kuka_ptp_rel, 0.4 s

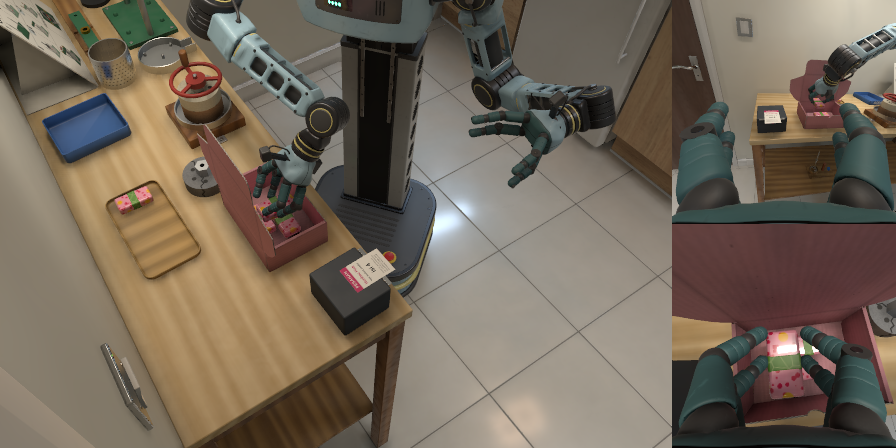R joints 96 0 -113 77 -111 90 34, 549 -36 118, 44 -43 -79, -70 -71 0, 33, tips 19 -25 131, 19 25 131, -19 26 131, -19 -26 131. L joints -8 14 55 118 -76 93 -143, 390 365 244, 70 -71 -7, -71 -70 6, 112, tips 19 66 131, 19 -66 131, -19 -66 131, -19 66 131. Torso joints 735. Base. Camera 1208 369 1070, -55 -22 -81, -34 94 -2

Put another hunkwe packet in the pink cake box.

R: PTP_REL {A1 -2.89, A2 -0.46, A3 -2.30, A4 -0.94, A5 -2.53, A6 -3.15, A7 0.24}
R: SET_middle({middle_x 0.0, middle_y -1.1, middle_z 0.0})
R: SET_ring({ring_x 0.0, ring_y 1.0, ring_z -0.1})
